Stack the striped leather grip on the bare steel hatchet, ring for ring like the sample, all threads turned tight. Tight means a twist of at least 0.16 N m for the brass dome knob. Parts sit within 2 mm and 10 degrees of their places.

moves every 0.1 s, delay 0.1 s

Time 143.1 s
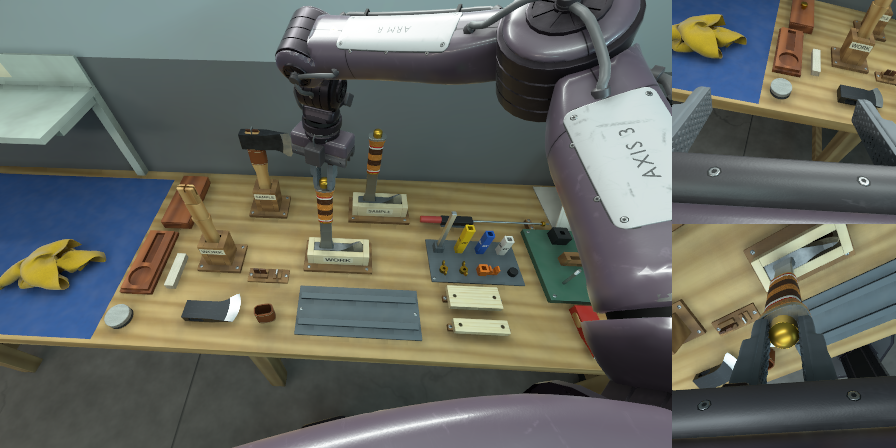C552 R491618370500600500587500451021e546530322 L354616256503542591599489501110e388519185 E487552

R502499498500551500500e496500500
R502499499500552499500e497501499
R503499499500551500500e495500500
R502499499500551500500e496501500
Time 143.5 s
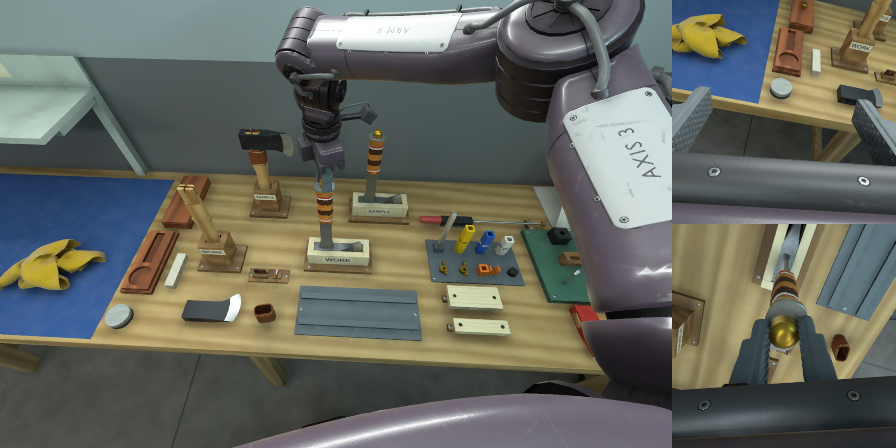C552 R491618370500600500527500404021e546530322 L354616256504542591599489501110e388519185 E487552

R502499498500551500500e496503501
R502499498500551500500e496501500
R502499499500551500500e496501500
R502499499500552500500e496501500
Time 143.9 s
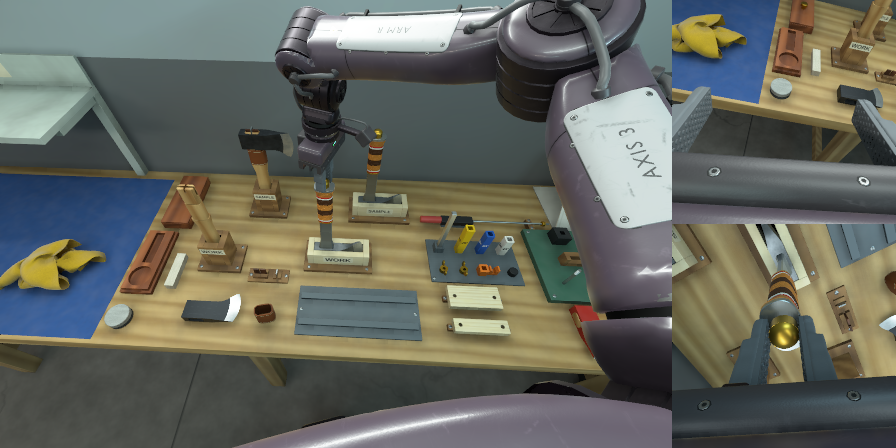C552 R491618370500600500460500408021e546530322 L354616256503542591599489501110e388519185 E487552

R502499499500552500500e496501500
R502499498500547500510e497501500
R502499499500529500500
R502499499500510500500
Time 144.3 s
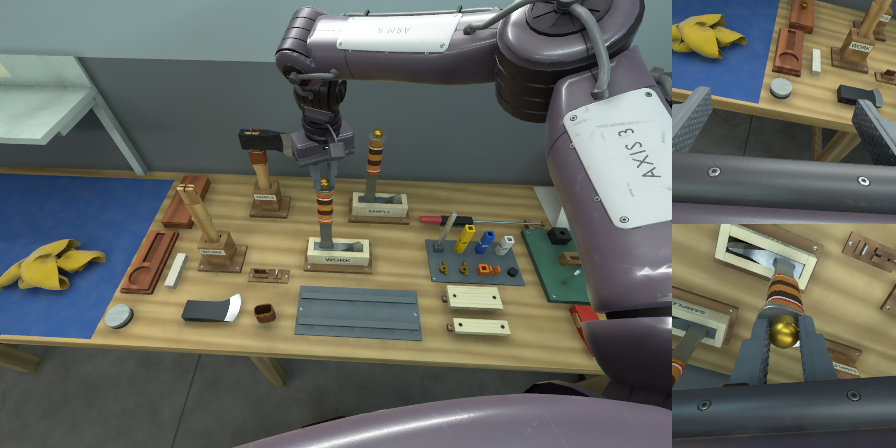C552 R491618370500600500406500466021e546531322 L354616256503542591599489501110e388519185 E487552

hold
R502499498500500500500
hold
R501500499500496500500
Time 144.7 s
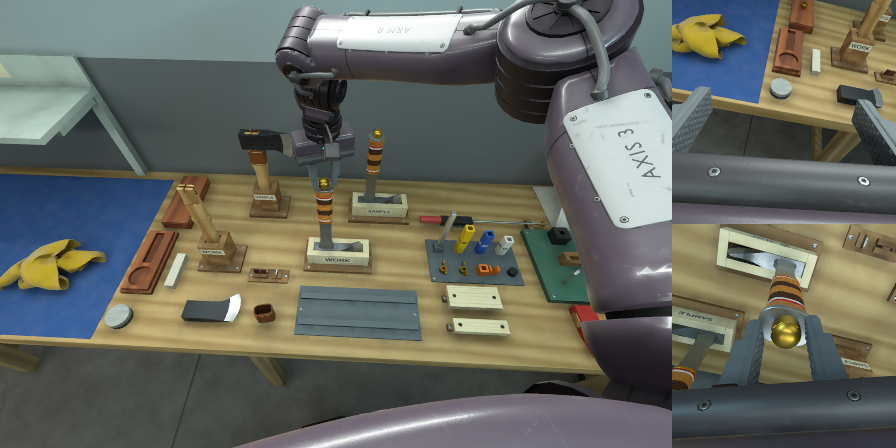C552 R491618370500600500404500470031e546531322 L354616256503542591599489501110e388519185 E487552

R501500499500478500500
R501499499500459500500
R501499499500450500500e494488495
R501499499500449500500
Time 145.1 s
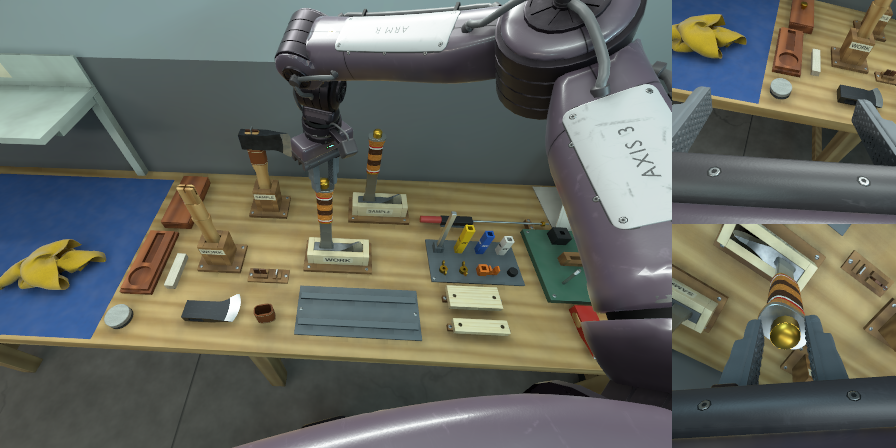C552 R491618370500600500425500433031e545529322 L354616256504542591599489501110e388519185 E487552

R501499498500449500500
R502499499500449500500e495498499
R502499499500449500500
R502500499500449500500e498501500
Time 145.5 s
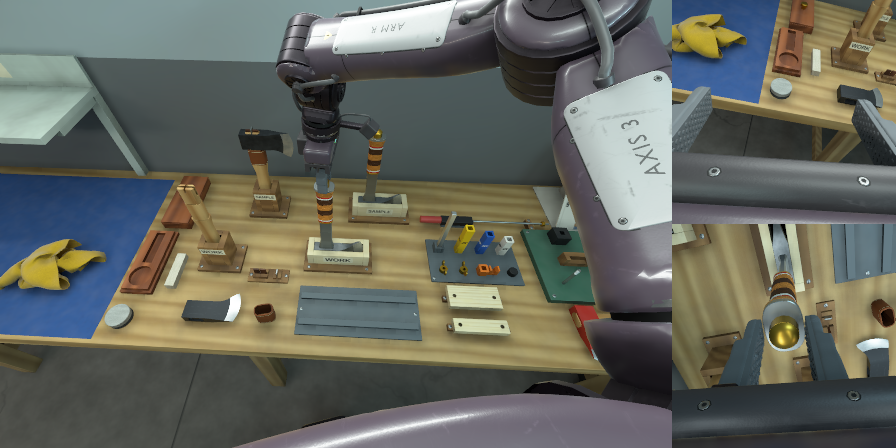C552 R491618370501600500495500400031e543525320 L354616256503542591599489501110e388519185 E487552

R501500499500449500500
R501500499500449500500e497503501
R501499499500449501500e500504502
R502499499500449501500e500502501
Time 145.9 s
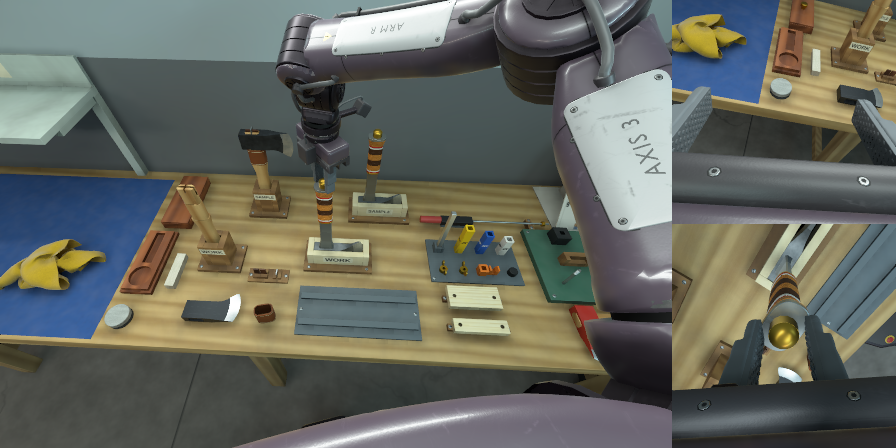C552 R491618370501600500567500425031e543525320 L354616256503542591599489501110e388519185 E487552

R502499499500449500500e497501500
R502499499500449500500e497501500
R501500499500449500500e498503501
R501500499500449500500
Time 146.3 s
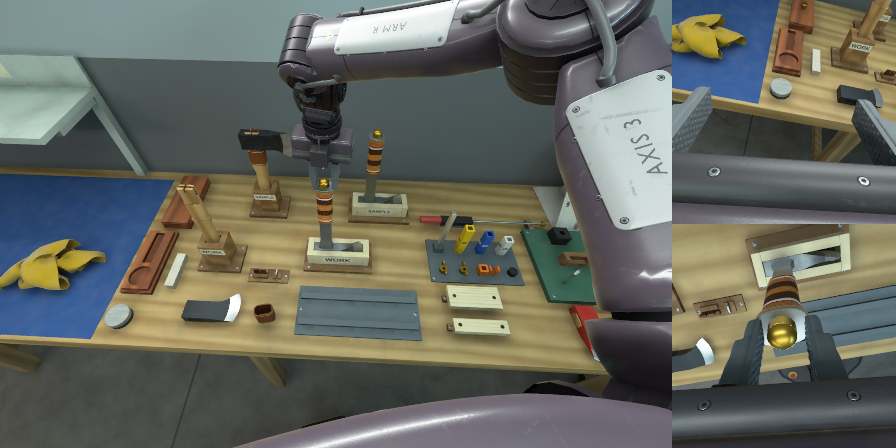C552 R491618370500600500600500494031e544525320 L354616256503542591599489501110e388519185 E487552

R501499499500449500500e497500499
R501499499500449500500e498504501
R502500499500449500500e499503501
R502499499500449501500e499500500
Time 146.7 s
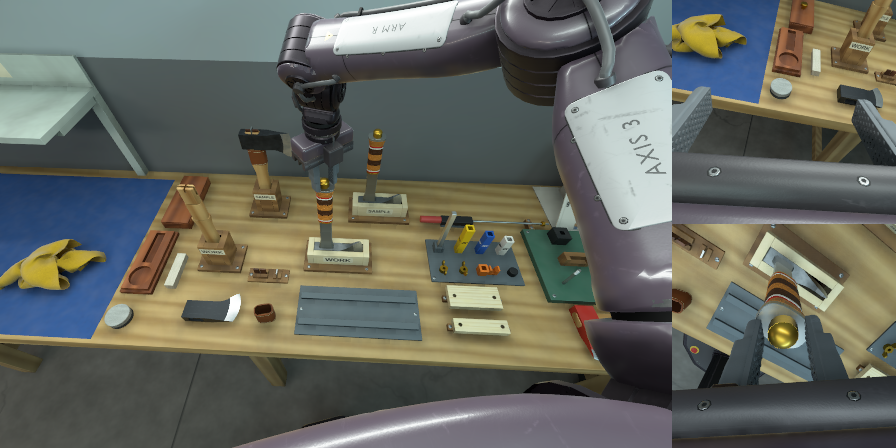C552 R491618370500600500575500566031e544525320 L354616256503542591599489501110e388519185 E487552

R502499499500449500500e498501500
R501499499500449500500e497503501
R501499499500449500500
R502500499500449500500e497499499
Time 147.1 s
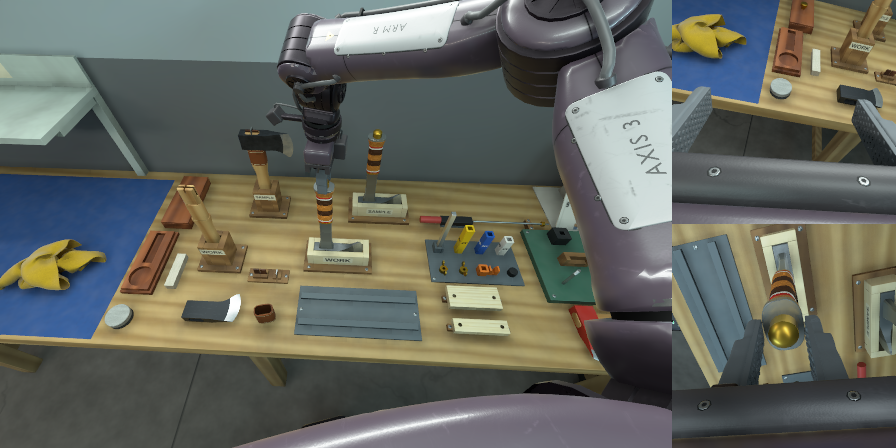C552 R491618370500600500506500600031e544526320 L354616256504542591599489501110e387519185 E487552

R501499498500448501500e498503501
R501500499500449500500
R501499499500449500500
R501499499500453500500
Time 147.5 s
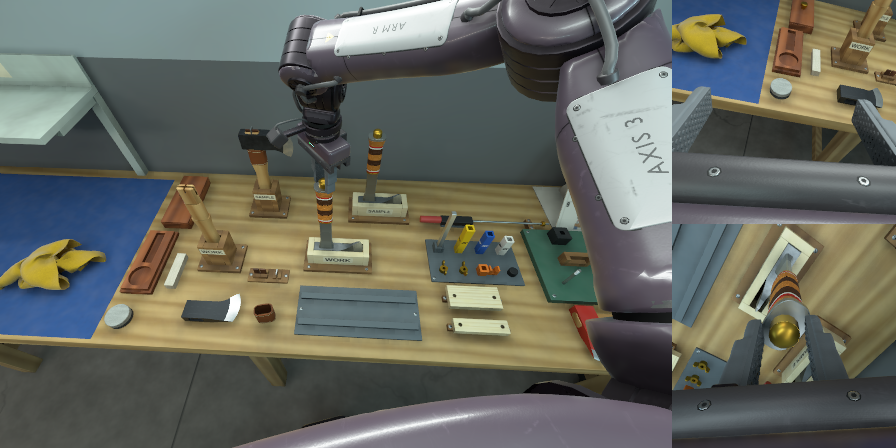C552 R491618370500600500433500575031e543524319 L354616256503542591599489501110e387519185 E487552

R502499499500471500500
R502499499500490500500
hold
R501500499500500500485
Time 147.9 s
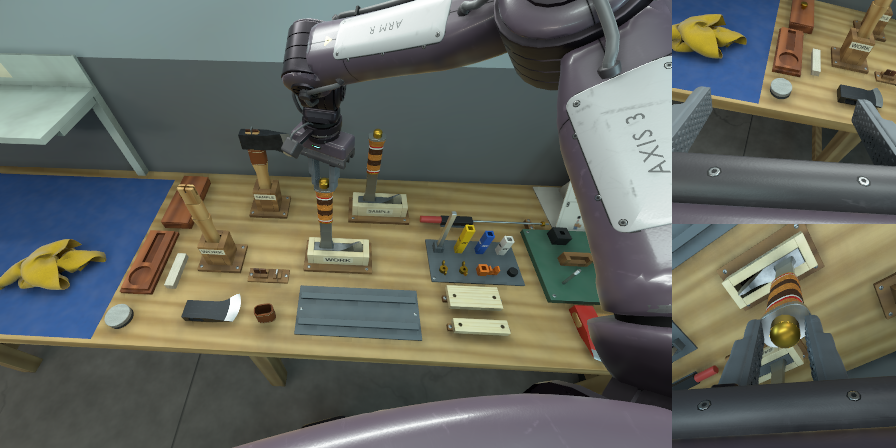C552 R491618370500600500411500546031e542521318 L354616256504542591599489501110e388519185 E487552

hold
hold
hold
R502499499
hold
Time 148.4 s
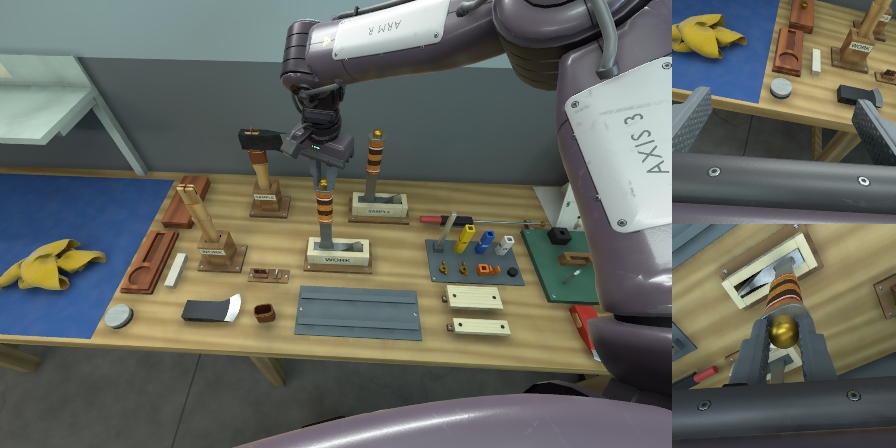C552 R491618370500600500411500546021e542521318 L354616256504542591599489501110e388519185 E487552

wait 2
R502499499500522500500
R502499499500544500500
R502499499500551501500
R502499499500551501500
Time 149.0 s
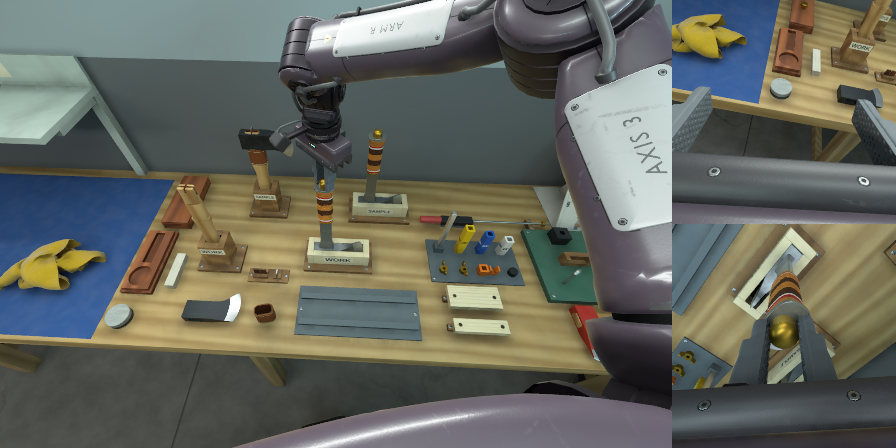C552 R491618370500600500438500579021e543523319 L354616256504542591599489501110e388519185 E487552

R502499499500551500500
R502499499500551500500
R502499499500551500500
R502499499500551500500e499507502
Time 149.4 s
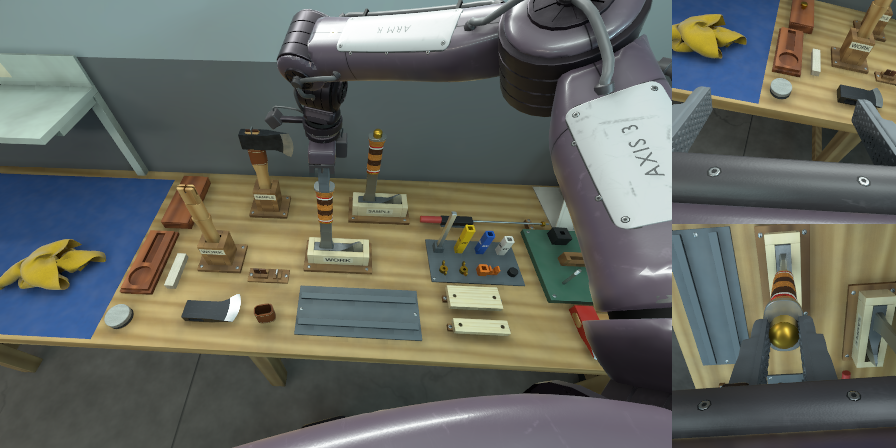C552 R491618370500600500512500599021e546529321 L354616256504542591599489501110e388519185 E487552

R502499499500551500500
R502499499500551500500e497501500
R502499499500551500500e495498499
R502499498500551500500e495500500
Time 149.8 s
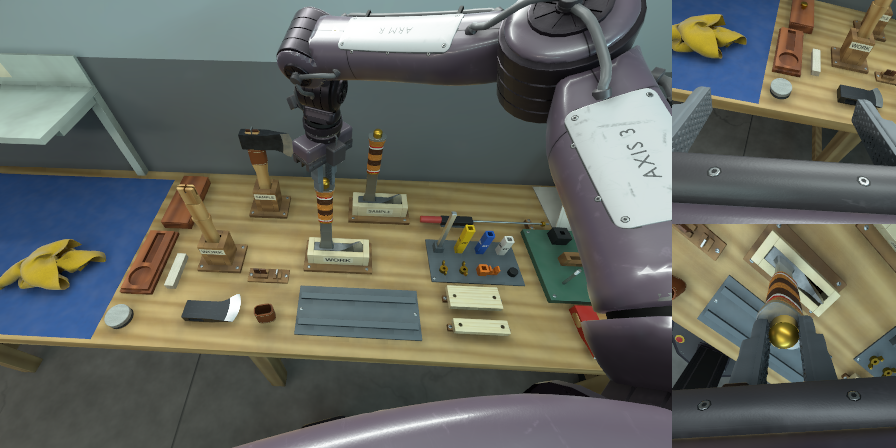C552 R491618370500600500579500562021e546531322 L354616256503542591599489501110e388519185 E487552

R502499498500551500500e497500500
R502499499500551500500e495500500
R502499499500551500500e495503501
R502499499500552500500e496501500
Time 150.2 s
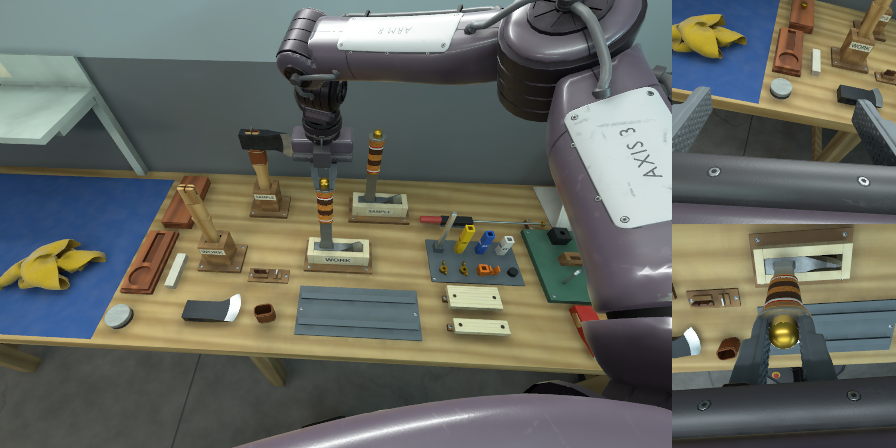C552 R491618370500600500599500488021e546530322 L354616256503542591599489501110e388519185 E487552

R502499499500552500500e495501500
R502499498500551500500e496501500
R502499498500551500500e495500500
R503499499500551500500e495502501
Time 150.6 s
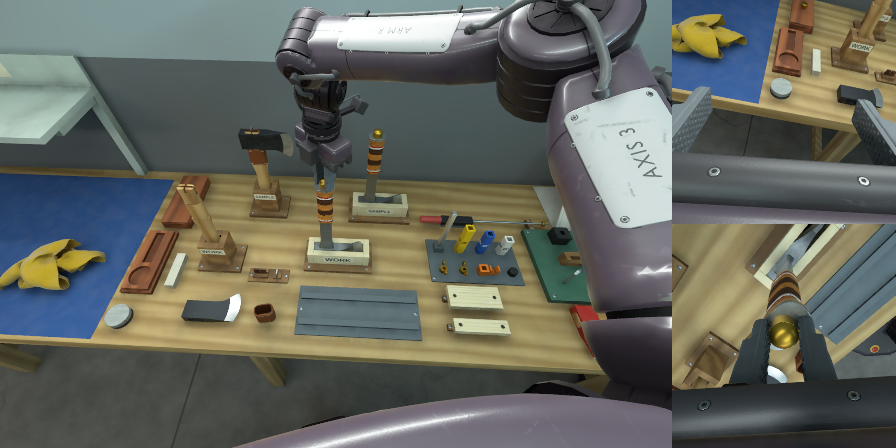C552 R491618370500600500562500421021e546531322 L354616256504542591599489501110e388519185 E487552

R503499499500551500500e496500500
R502499499500551500500e495500500
R502499498500551500500e495503501
R502499498500551500500e495501500
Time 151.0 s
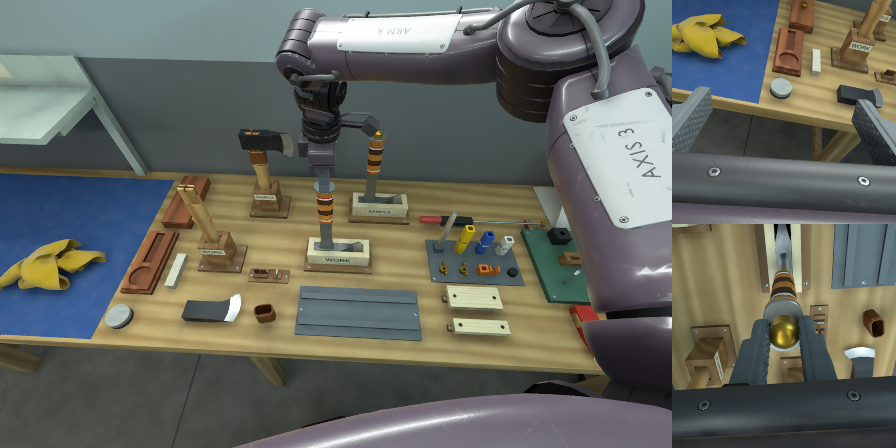C552 R491619370500600500498500400021e546531322 L354616256504542591599489501110e388519185 E487552

R503499499500552500500e495501500
R503499499500551500500e497501500
R502499499500551500500e495500500
R502500499500548500510
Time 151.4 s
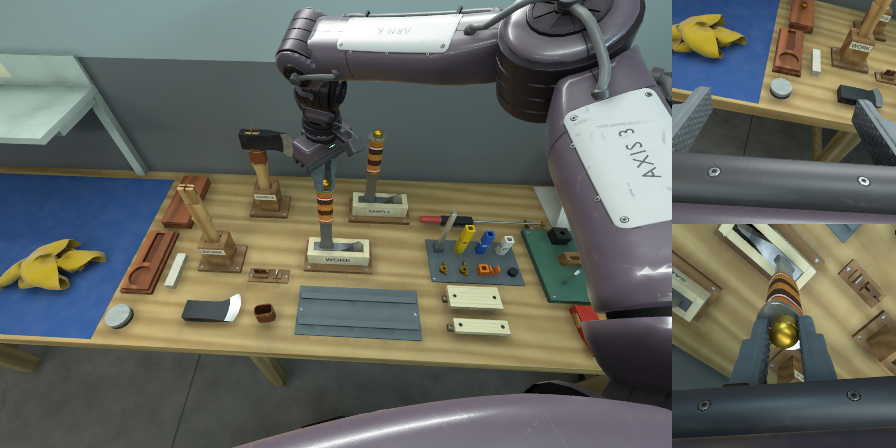C552 R491618370500600500421500438021e546531322 L354616256504542591599489501110e388519185 E487552

R502499498500530500500e496504501
hold
R502499499500501500500
hold
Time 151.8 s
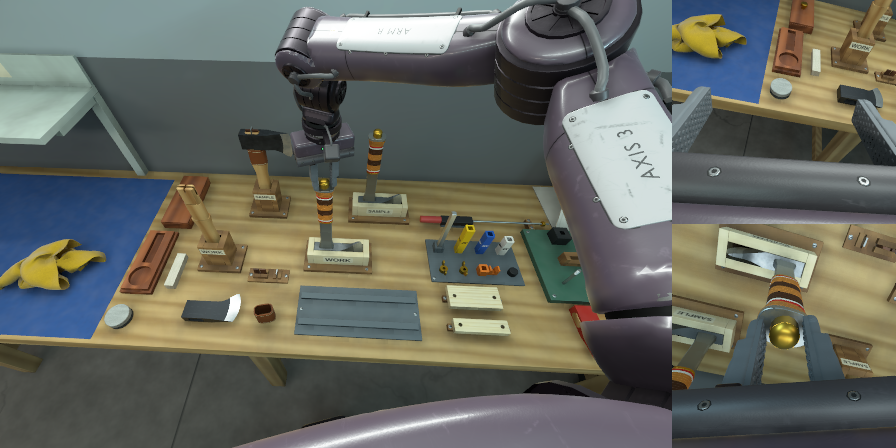C552 R491618370500600500404500470028e546531322 L354616256503542591599489501110e388519185 E487552

hold
R501500498500496500500
R501500499500478500500
R501499499500459500500
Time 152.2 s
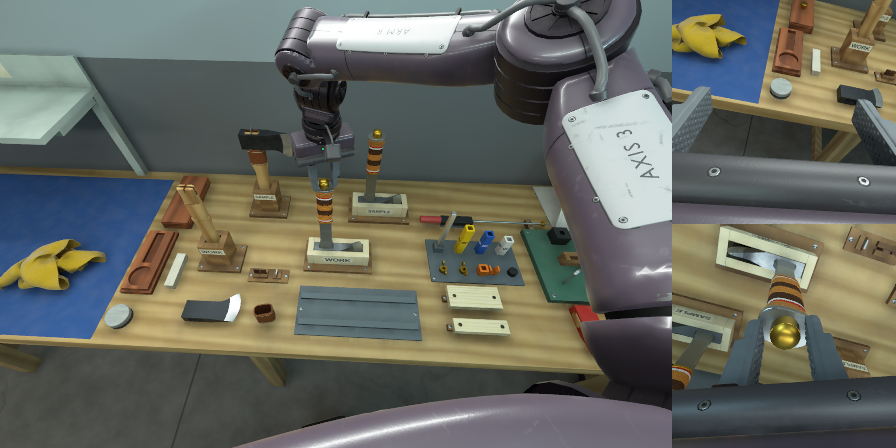C552 R491618370500600500407500464031e546531322 L354616256503542591599489501110e388519185 E487552

R501499498500450500500e493489496
R502500499500449500500
R502500499500449500500
R502500499500449500500
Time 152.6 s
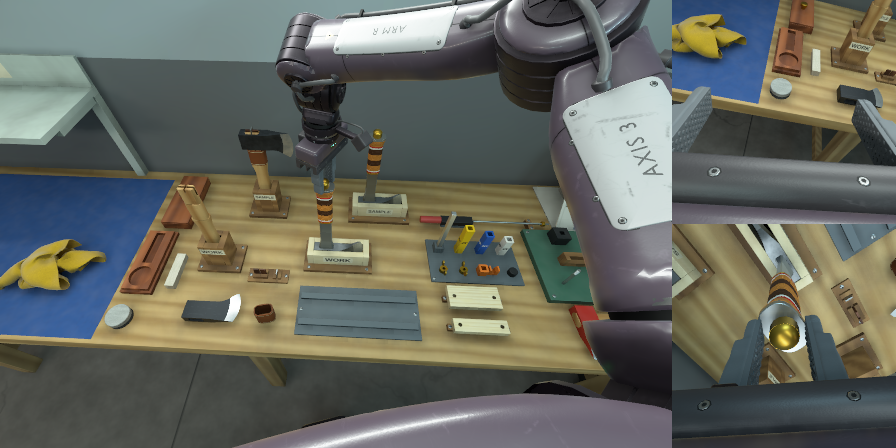C552 R491619370501600500448500415031e544527321 L354616256504542591599489501110e388519185 E487552

R501499499500449500500e496499499
R501499499500449500500e498504501
R502500499500449500500
R502500499500449500500e498501500
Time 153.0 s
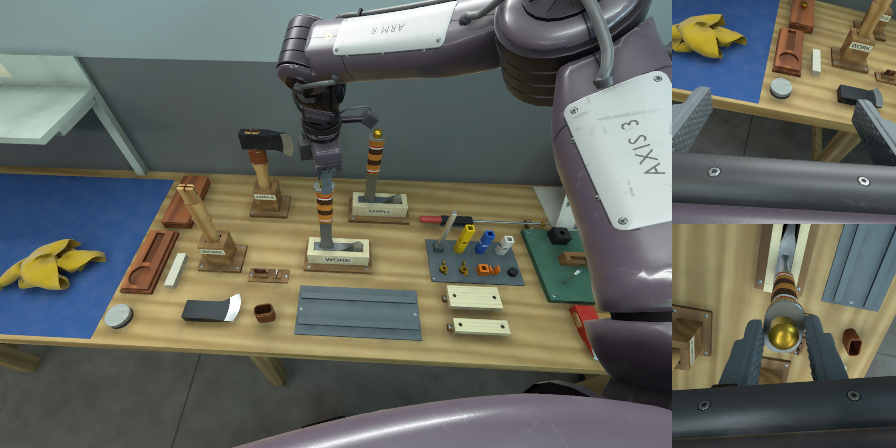C552 R491618370501600500533500406031e543525320 L354616256503542591599489501110e388519185 E487552

R501500498500449500500e499505502
R501500499500449500500e499503501
R501500499500449500500e497501500
R501500499500449500500e497501500
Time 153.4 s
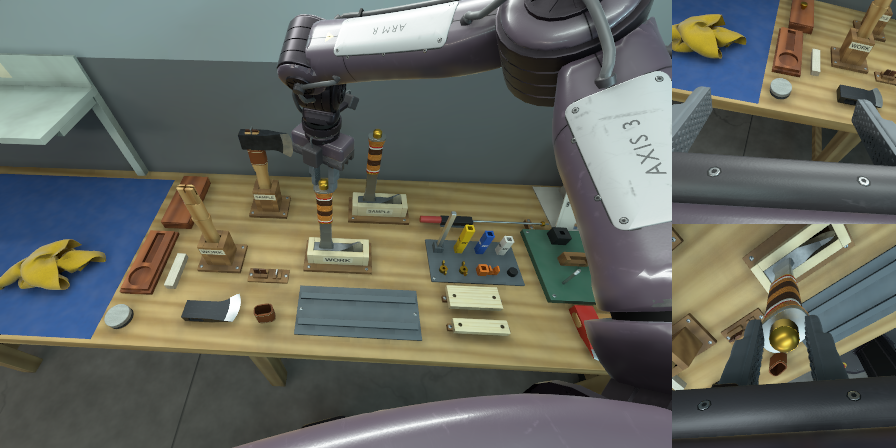C552 R491618370500600501590500456031e544525320 L354616256504542591599489501110e387519185 E487552

R501500499500448500500e497501500
R501500499500449500500e497501500
R501500499500449500500e496502501
R501500499499449500500e498503501
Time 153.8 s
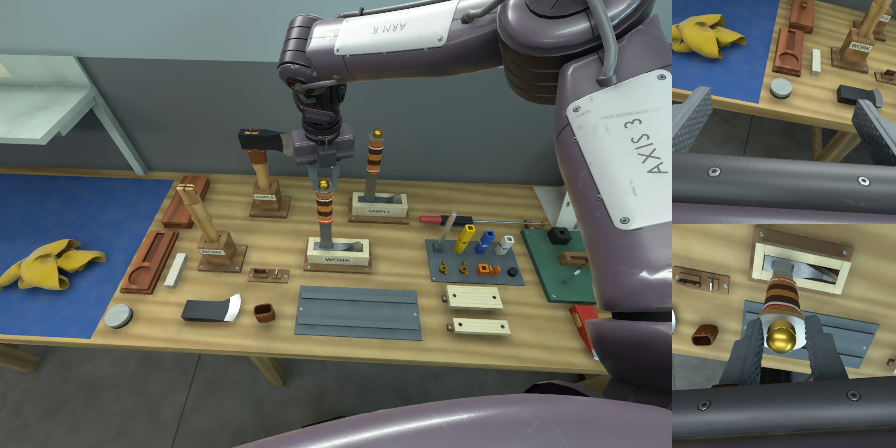C552 R491618370500600501597500523031e544525320 L354616256503542591599489501110e388519185 E487552

R502500499499449500500e498503501
R502499499500449500500e498501500
R502499499500449500500e498502500
R502500499500448500500
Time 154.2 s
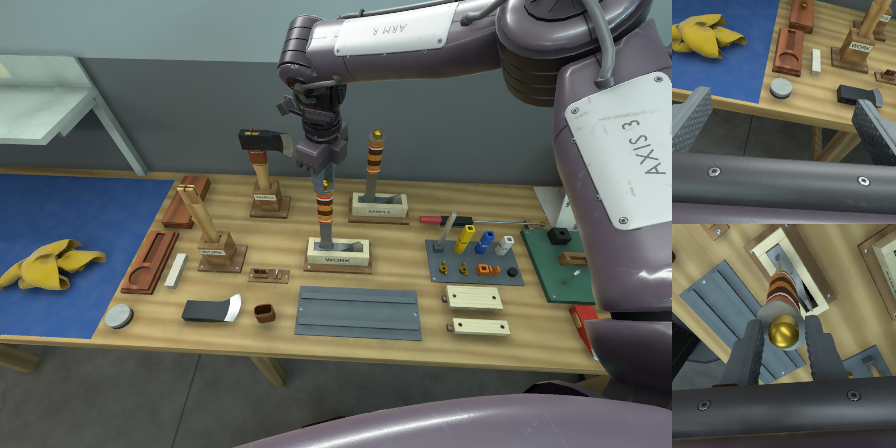C552 R491619370500600500544500590031e544526320 L354616256503542591599489501110e387519185 E487552

R501500499500449500500e497499499
R501499498500453500500e498503501
R502499499500471500500
R501500500500490501500
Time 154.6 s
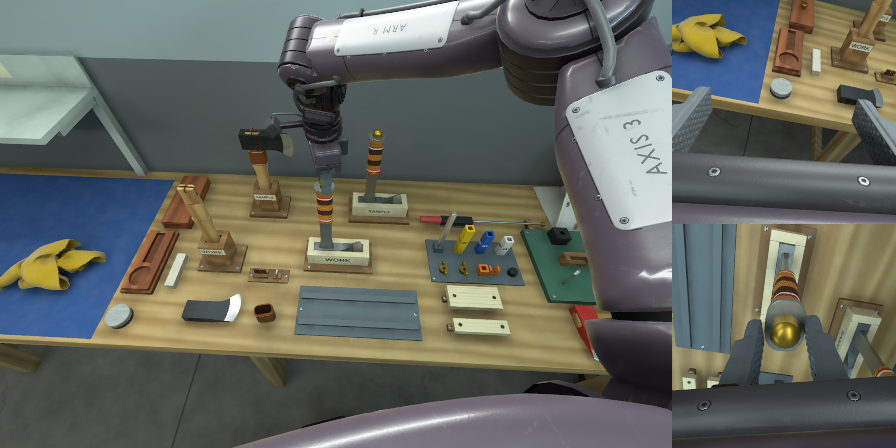C552 R491618370500600500474500597031e544525320 L354616256504542591599489501110e388519185 E487552

R501499499
R501499499500500500468
R501500499
hold
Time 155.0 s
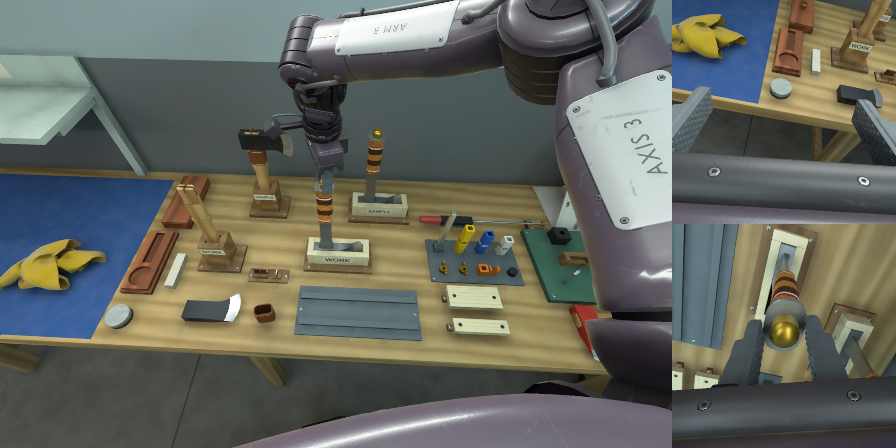C552 R491618370500600500470500595031e544525320 L354616256503542591599489501110e387519185 E487552

hold
hold
hold
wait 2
R501500499500521500500
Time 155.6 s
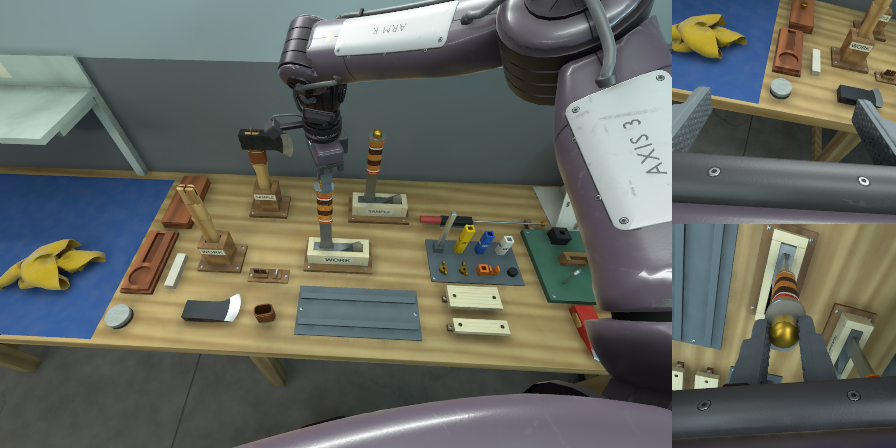C552 R491618370500600500470500595021e544525320 L354616256503542591599489501110e388519185 E487552

R501499499500542500500
R502499499500549500500
R501499499500549500500
R501499499500549500500e500508502
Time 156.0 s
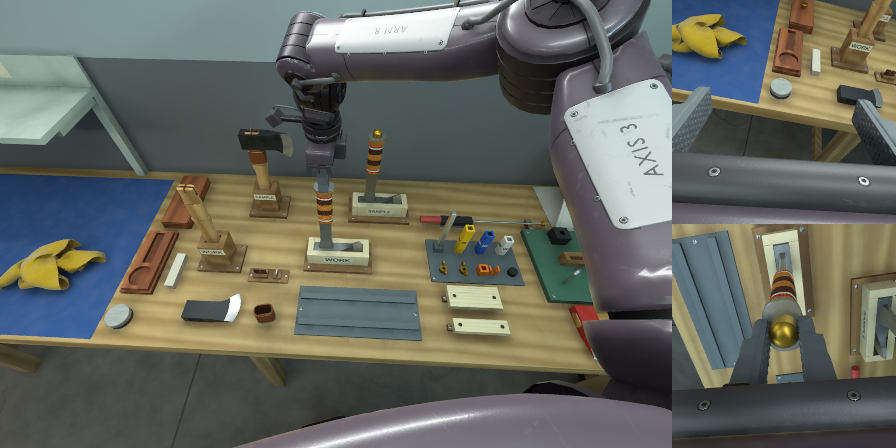C552 R491618370500600500510500599021e545529321 L354616256504542591599489501110e387519185 E487552

R502499499501549500500e499504501
R502499499501549500500e498500500
R502499500500550500500e497501500
R502499500500549500500e497501500
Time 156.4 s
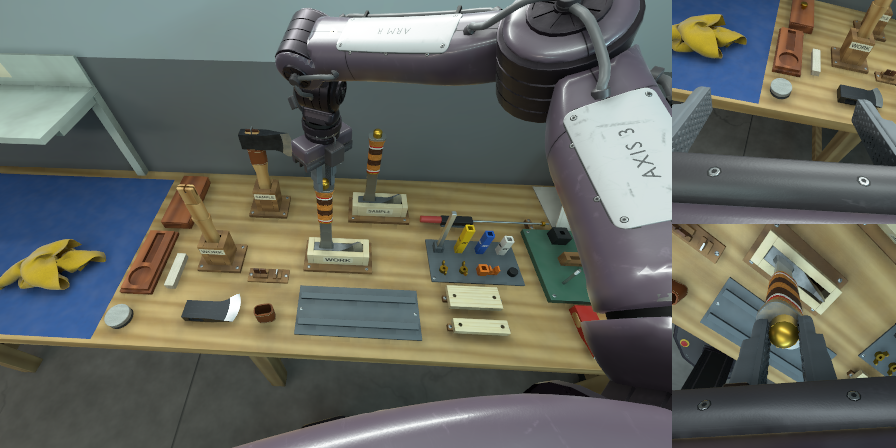C552 R491618370500600500581500558021e546530322 L354616256504542591599489501110e388519185 E487552

R502499499501549500500e497500500
R502499499501550500500e497501500
R502499499500550500500e496501500
R502499500500549500500e496501500
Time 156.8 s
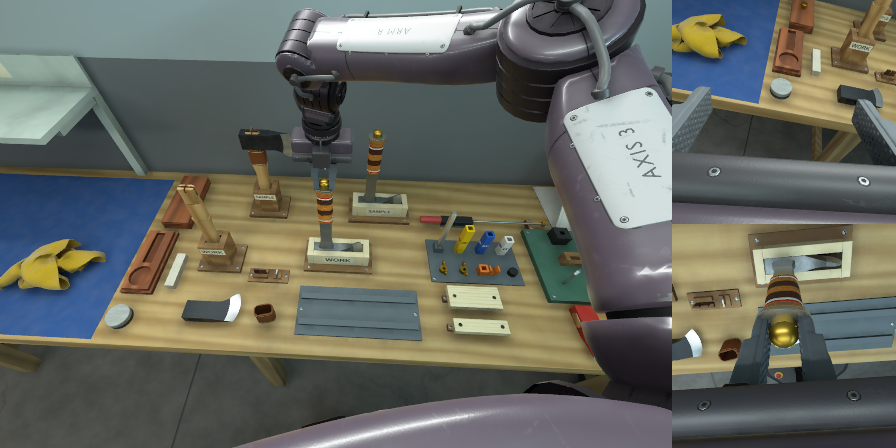C552 R491618370500600500599500486021e546531322 L354616256503542591599489501110e388519185 E487552

R502499499500549500500e496501500
R503499499500549500500e496500500
R503499499500550500500e497501500
R503499499500550500500e496500500
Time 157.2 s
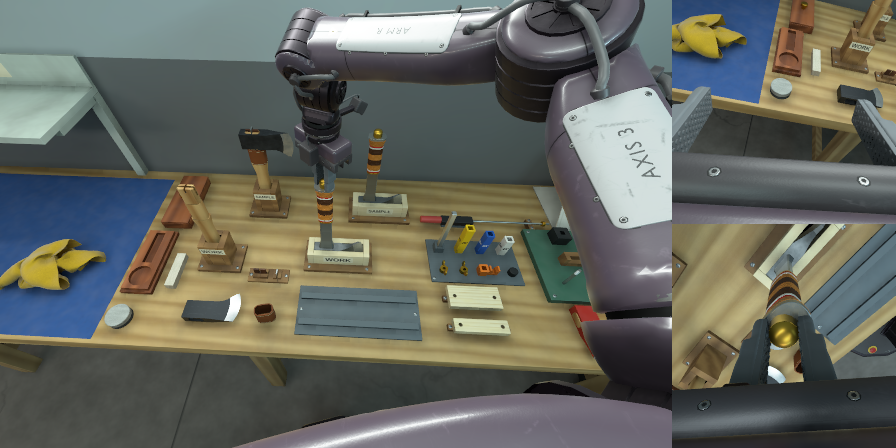C552 R491618370500600500563500423021e546530322 L354616256504542591599489501110e388519185 E487552

R503499499500550499500
R503499499500549499500e496502500
R502499499500547500500e496499499
R502499498500529500500
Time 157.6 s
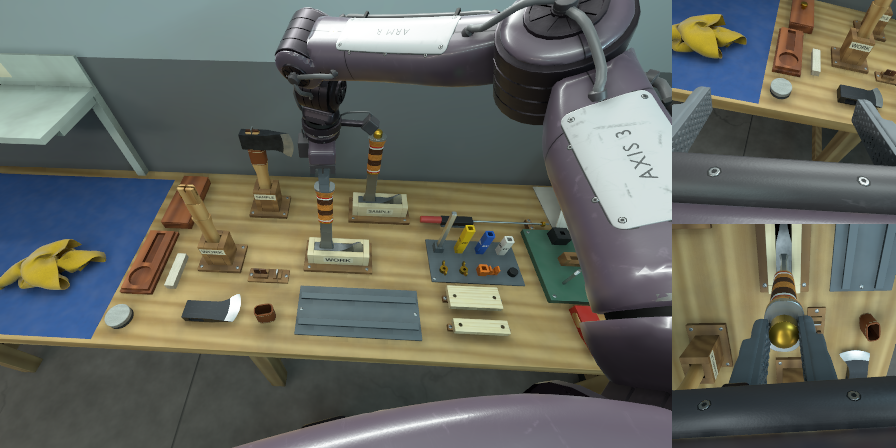C552 R491619370500600500493500400022e546531322 L354616256504542591599489501110e388519185 E487552

R501499499500510500500
hold
hold
hold
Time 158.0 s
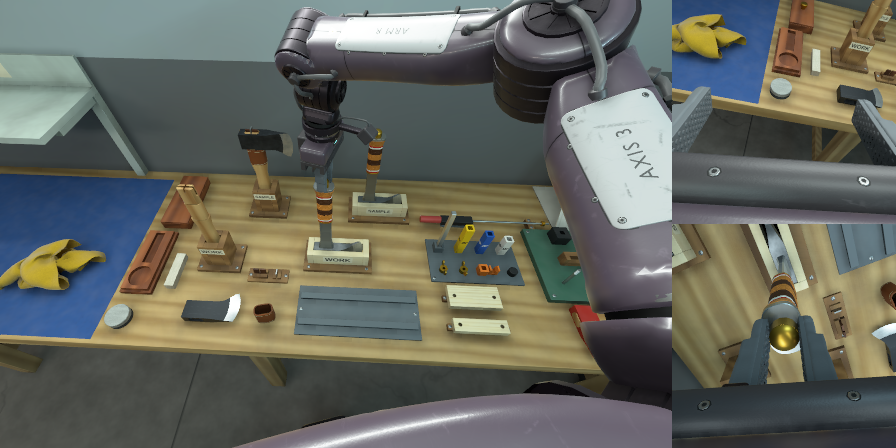C552 R491618370500600499468500405021e545531322 L354616256503542591599489501110e388519185 E487552

hold
hold
R500499499
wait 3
R500499499501500500510
hold
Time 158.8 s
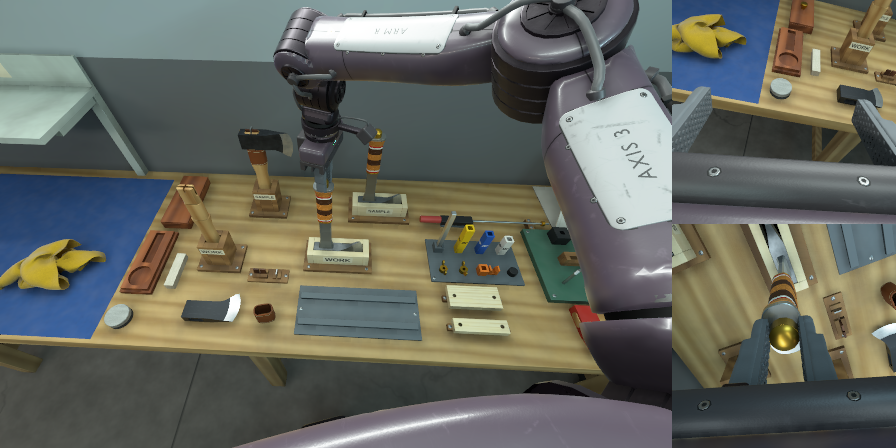C552 R491618370501600499468500405021e545531322 L354616256503542591599489501110e387519185 E487552

R501499499500500501500
hold
hold
R502500499
R502500499500489500500
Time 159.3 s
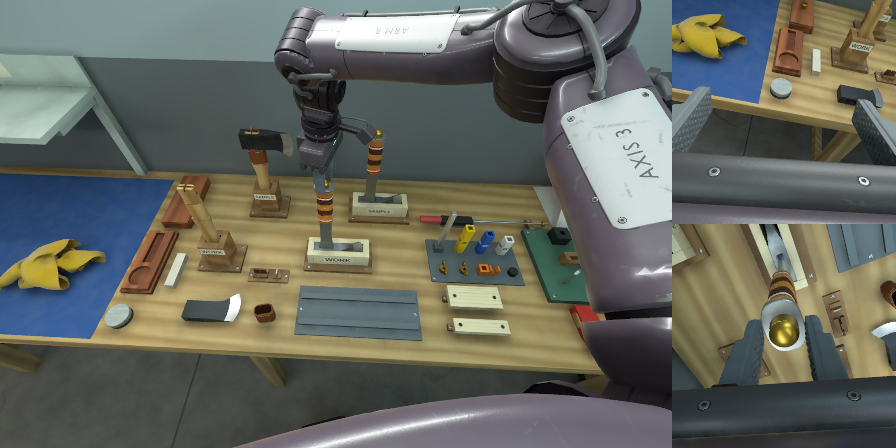C552 R490618370500600500468500405031e545531322 L354616256504542591599489501110e388519185 E487552

R502500499500469500500
R501499499500456500500
R501499499500452500500e493488495
R501499499500451500500
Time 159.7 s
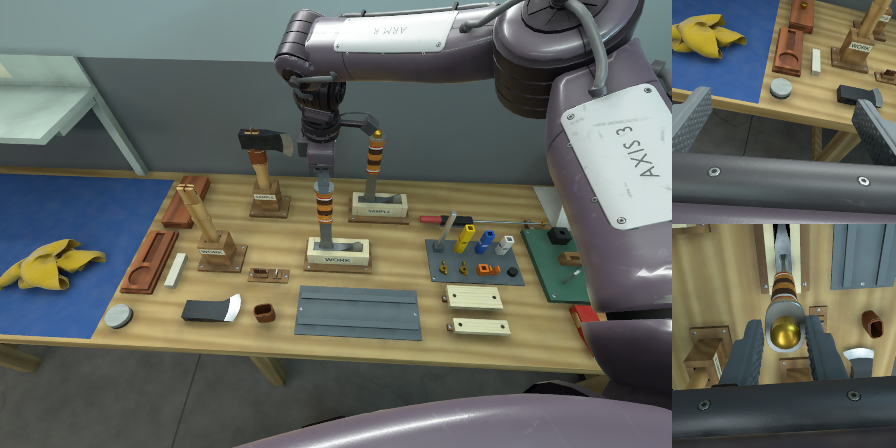C552 R490618370500600499507499400031e544529321 L354616256503542591599489501110e388519185 E487552

R502499499500452500500e496494497
R502499499501463501500
R502500499500482501500
hold
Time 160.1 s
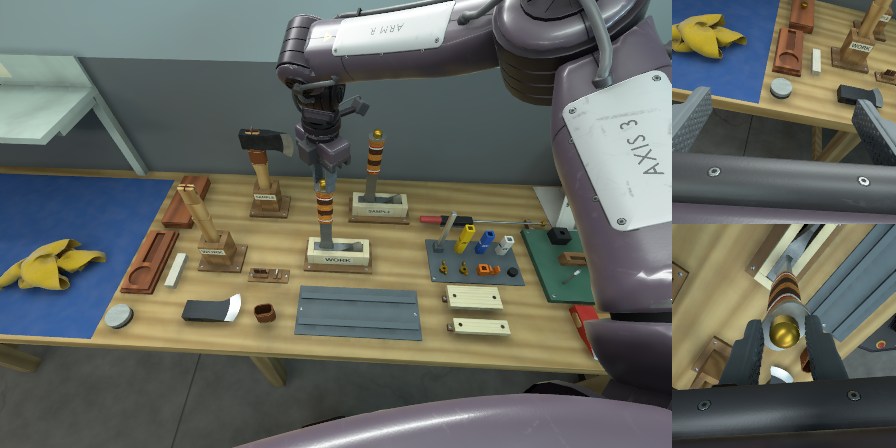C552 R491618370500600500568500427031e544525320 L354616256504542591599489501110e388519185 E487552

hold
R501499499501501500468
hold
R502499499500500500500
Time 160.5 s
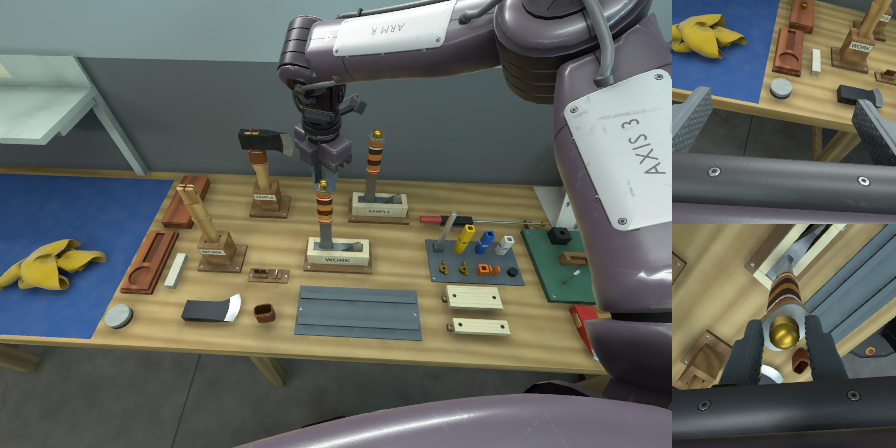C552 R490618370500600500571500430031e543525320 L354616256503542591599489501110e388519185 E487552

hold
hold
hold
hold
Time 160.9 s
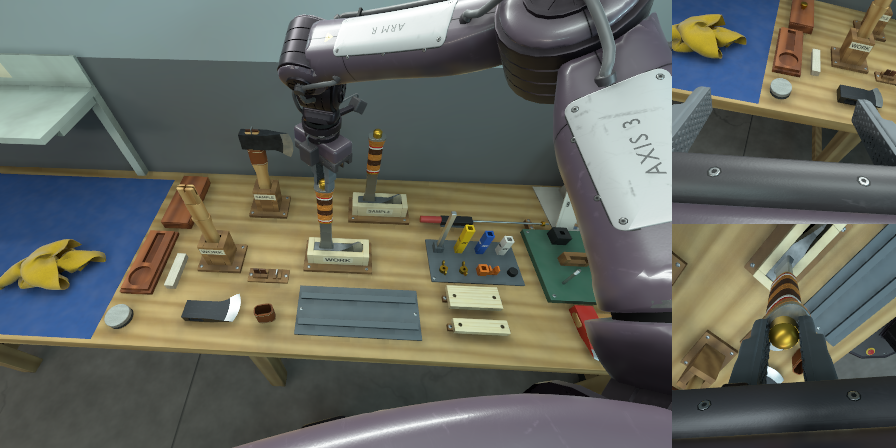C552 R491618370500600500571500430021e543525320 L354616256504542591599489501110e388519185 E487552

hold
R501500499500504500500
R501500499500512500500
R501500499500518500500
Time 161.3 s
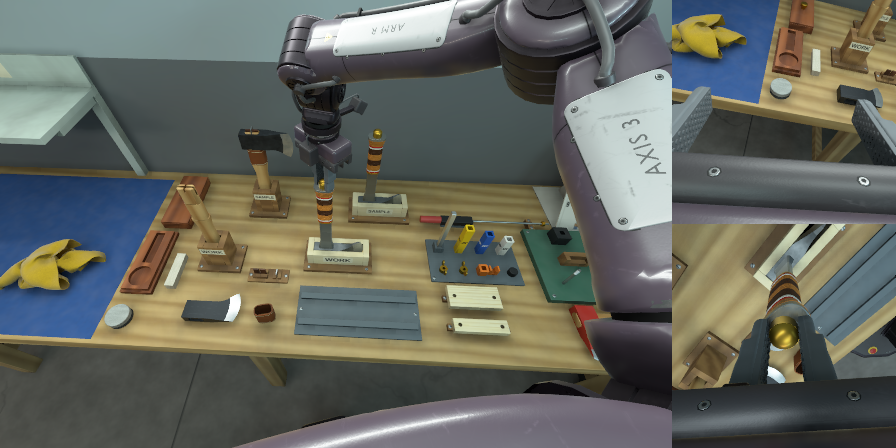C552 R491618370500600500568500427021e543525320 L354616256503542591599489501110e388519185 E487552

R501500499500519500500
R501500499500519500500
R501500499500519500500
R502500500500519500500
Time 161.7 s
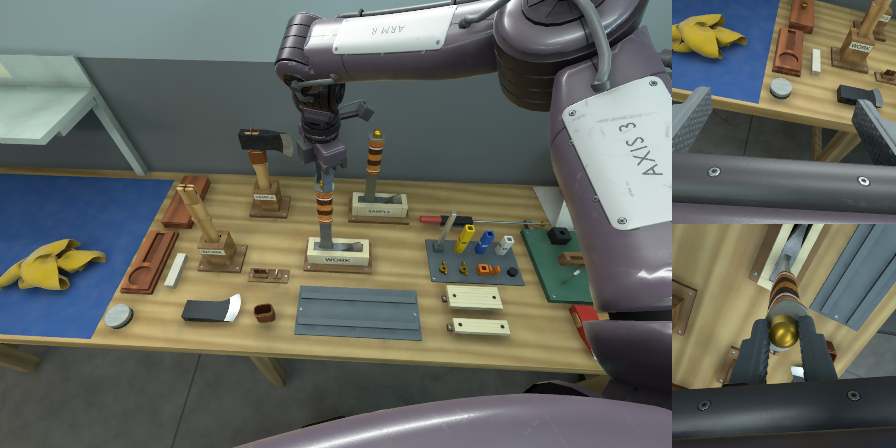C552 R490618370501600500545500411022e544527321 L354616256503542591599489501110e388519185 E487552

R502499499500519500500
R501499499500518500500
R501499499500518500500
R501499499500518500500
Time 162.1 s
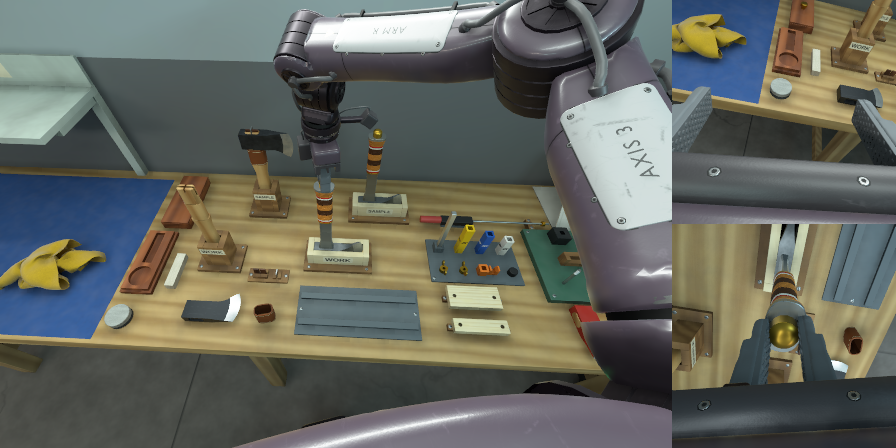C552 R490618370501600500519500402021e544529321 L354616256504542591599489501110e388519185 E487552

R502499499500519501500
R502499499501519500500
R502500499500519500500e497501500
R501500499500519500500e494498499
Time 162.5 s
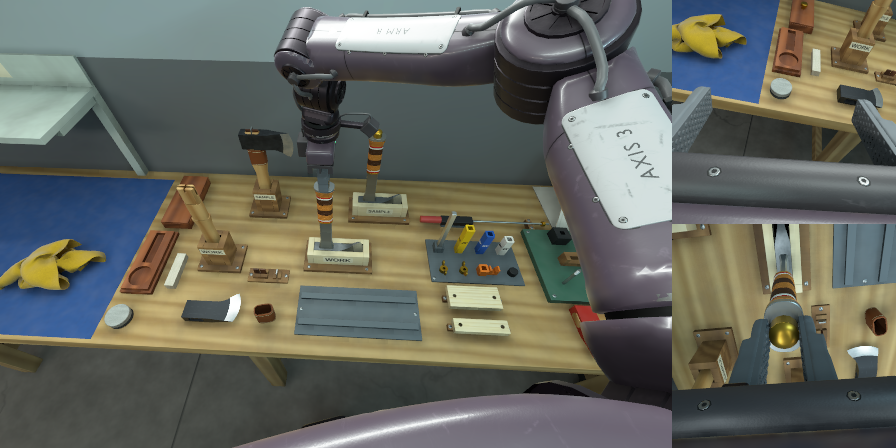C552 R491618370501600500495500400021e546531322 L354616256504542591599489501110e388519185 E487552

R501500499500519500500
R501499499500515500500
hold
hold
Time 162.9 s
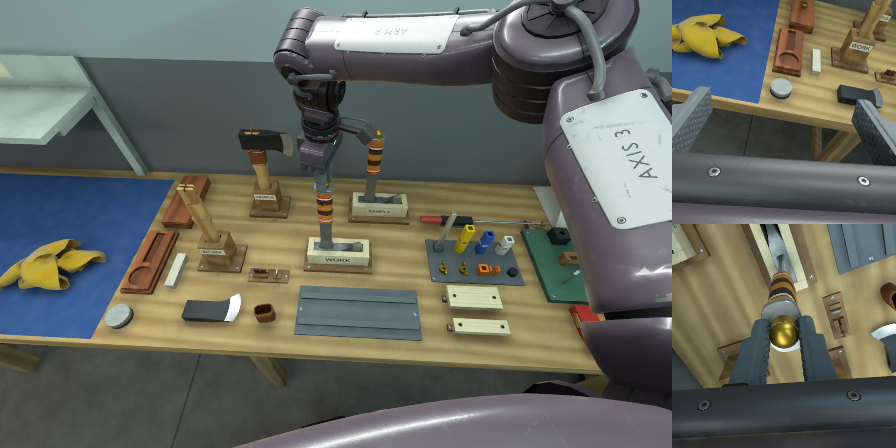C552 R491618370501600500468500405021e545531322 L354616256503542591599489501110e388519185 E487552

hold
hold
hold
R502499499
hold
R503499499
hold
hold
R502499499500500500523
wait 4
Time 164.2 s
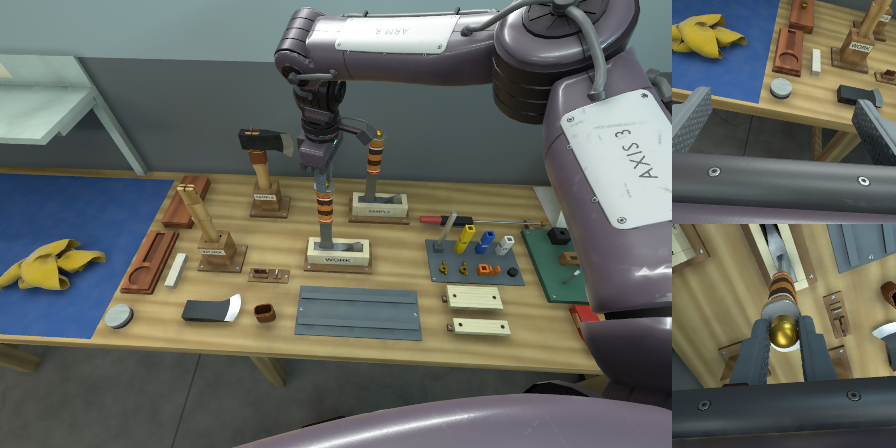C552 R491618370500600500468500405021e545531322 L354616256503542591599489501110e388519185 E487552

hold
hold
hold
R501494499
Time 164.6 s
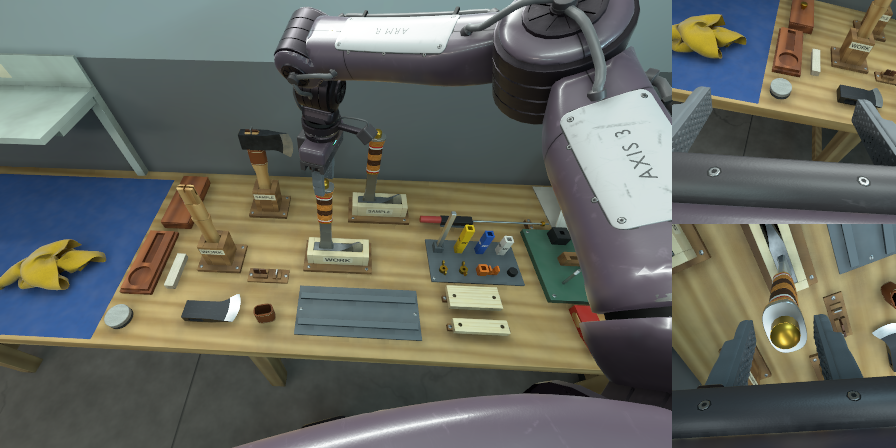C552 R491618370501600500468500405044e545531322 L354616256503542591599489501110e388519185 E487552

R502484499e498489496
R506475495501498501500e503477493
R512472490501494501500e513475492
R517478487501492500500
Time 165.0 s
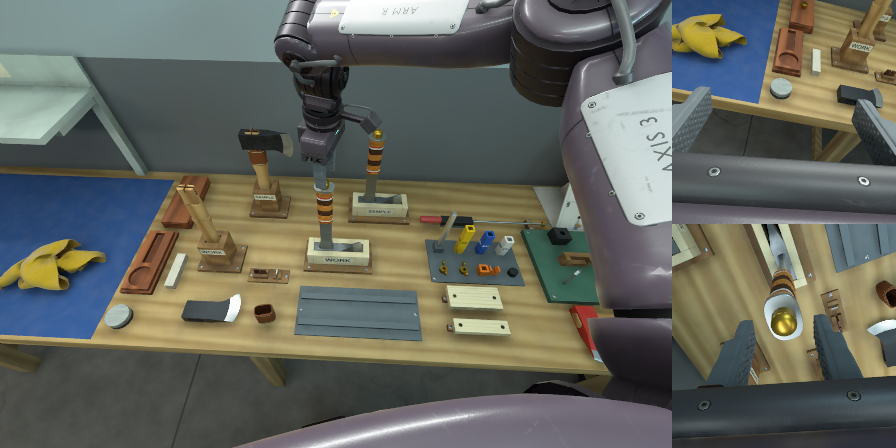C552 R492611369500600500470500405044e547526320 L354616256504542591599489501110e388519184 E487552

R518488487503491500500
R517496488504491501500
R517498489505491501500
R516497489505491500500
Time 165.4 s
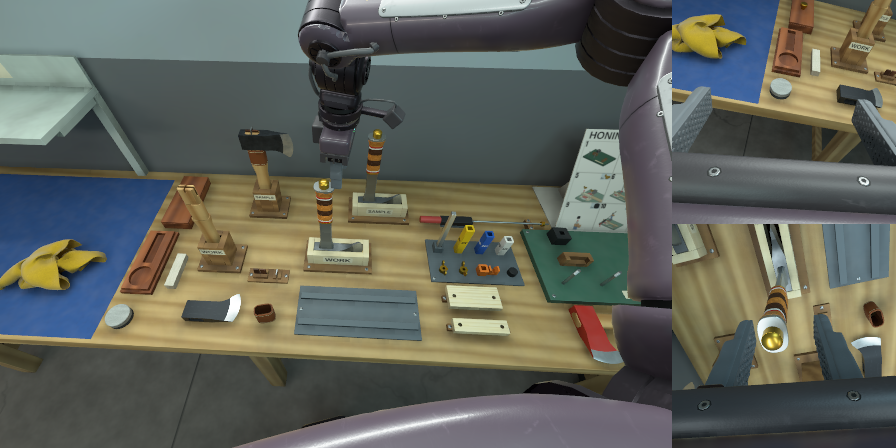C552 R499606364499600505483505402044e558520318 L354616256504542591599489501110e387519185 E487552

R516497488505492499500
R516497488505492500500
R517498489505491500500
R517498489505491499500
